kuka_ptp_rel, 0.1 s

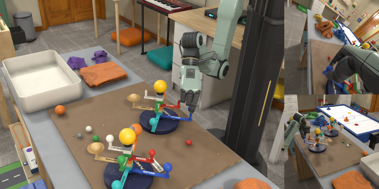R joints -41 3 133 19 -103 -22, 344 335 873, 0 0 -100, 29 96 0, 12, tips 19 35 148, 21 77 150, 8 54 76, -13 52 67. Torso joints 570. Base. Camera 691 1274 1543, -13 -84 -53, -99 16 0

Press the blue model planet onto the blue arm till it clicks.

PTP_REL {A1 -0.07, A2 -0.08, A3 -0.12, A4 -0.06, A5 0.21, A6 -0.02}
GRIP(0.0)
